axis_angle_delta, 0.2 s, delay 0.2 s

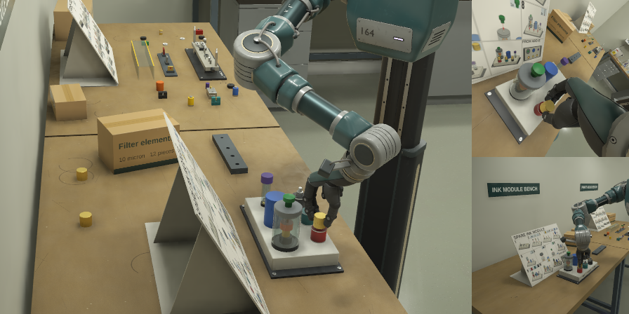R 403 77 90, 0 1 -100, -29 -96 -1, 21, tips 15 30 125, 24 66 126, 6 66 126, -10 40 64, -22 39 59. Base. Camera 1503 671 803, -72 -54 -43, -61 79 5

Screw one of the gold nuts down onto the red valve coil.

position: 0.0 0.0 0.0; rotation: -0.03 -0.01 1.00 19.6; gripper: 0.4; thumb: 0.1 1.6 -0.5; index: -0.1 -0.9 -0.3; middle: 0.0 -0.8 -0.3; ring: 0.0 0.0 -0.2; little: 0.1 0.0 -0.2
base: 0.0 0.0 0.0
